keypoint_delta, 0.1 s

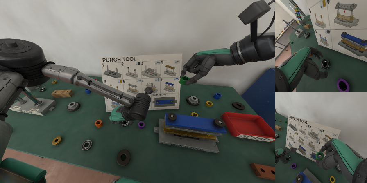R 171 202 286, -50 86 -6, -12 0 99, 15, tips 15 25 124, 15 66 125, 6 45 63, -10 42 56, -22 42 51. L -82 410 237, 0 100 1, 86 0 -51, 55, tips 15 -12 125, 24 -82 126, 7 -82 125, -10 -40 66, -22 -39 59. Base. Head 13 33. Camera 444, -3 67 74, 100 4 0

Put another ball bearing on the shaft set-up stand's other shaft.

R500500500498500515501500485t501517495i502485495m500499501r500500500l500500500 L497512503493501505509501495t500496500i500505500m500504500r500500500l500500500 B500500500
